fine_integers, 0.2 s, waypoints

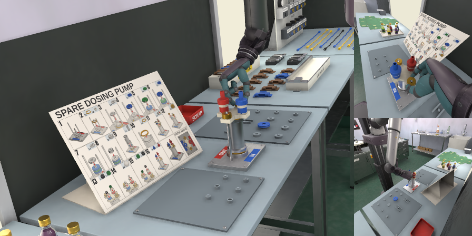R 490 -44 967, -29 37 -88, 77 64 1, 13, tips 17 26 124, 15 62 124, 6 44 63, -10 42 57, -22 41 51. Base. Camera -12 1119 1369, 50 -80 -32, -86 -49 -13
48969,-4378,96734,-11441,-24346,-3041,1273,1706,2554,12442,1540,6225,12450,624,4429,6308,-1024,4166,5659,-2166,4119,5124,0,0,0

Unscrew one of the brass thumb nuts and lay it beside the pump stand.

48910,-4646,96769,-8141,-25390,-2091,0,1574,4079,12053,1681,5243,12138,622,4482,6260,-1035,4276,5603,-2163,4218,5126,18,1,1
